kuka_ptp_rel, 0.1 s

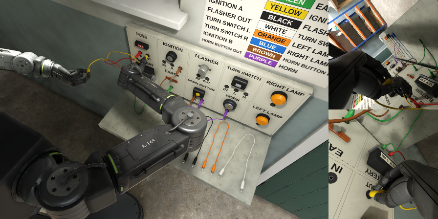R joints 78 31 -95 104 24 -51 -86, 619 -21 221, 98 21 2, -5 31 -95, 3, tips 12 29 105, 20 44 106, 5 46 105, -9 36 47, -18 35 43. L joints 84 77 -107 135 103 -6 -125, 432 121 245, 87 -42 -24, 48 84 25, 7, tips 13 -28 104, 20 -48 106, 5 -47 105, -8 -36 47, -18 -35 43. Torso joints 766. Base. Camera 85 -420 868, 47 27 -84, 48 -88 -1

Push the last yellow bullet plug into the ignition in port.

R: PTP_REL {A1 0.14, A2 -0.19, A3 0.01, A4 -0.58, A5 0.35, A6 0.34, A7 -0.29}
R: GRIP(0.0)
L: PTP_REL {A1 -0.05, A2 -0.03, A3 0.05, A4 -0.05, A5 0.10, A6 -0.01, A7 -0.08}
L: GRIP(0.0)
